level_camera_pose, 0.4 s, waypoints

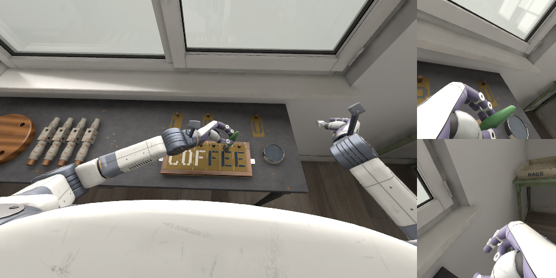R 431 482 352, -15 64 75, 98 0 19, 21, tips 15 22 124, 15 72 125, 6 43 74, -10 40 66, -22 39 60. L 86 542 315, 88 43 -21, -18 -11 -98, 14, tips 14 -31 124, 24 -60 126, 6 -62 125, -10 -43 56, -22 -42 51. Base. Head 4 60. Camera 1439, 0 87 50, 100 0 0
R608621338485564575598500519021t500500500i500500500m500500500r500500500l500500500 L521635329588543479482489402014t500500500i500500500m500500500r500500500l500500500 B500500500 E500500

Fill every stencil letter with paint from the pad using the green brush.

Rl500500499 L500637329588543479482489402000t502479492i498511496m500509496l501501500
